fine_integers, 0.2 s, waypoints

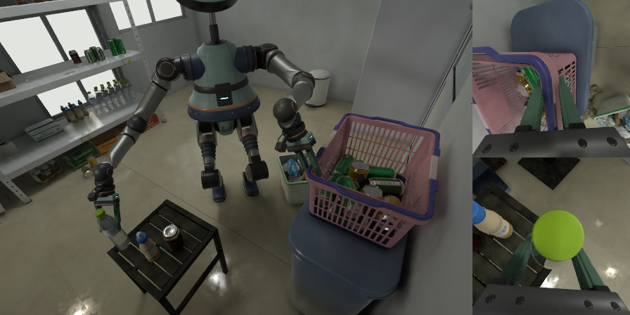R 550 -539 573, 54 -10 -83, -18 -98 0, 57. L 652 224 789, 35 35 -87, -62 -61 -49, 21. Camera 1131 -57 1297, -77 6 -63, 15 98 -9
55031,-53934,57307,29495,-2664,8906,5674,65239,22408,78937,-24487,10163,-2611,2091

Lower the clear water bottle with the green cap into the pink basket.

54491,-51675,60939,30164,-2052,8333,5139,63941,22202,79337,-24328,10599,-2726,14
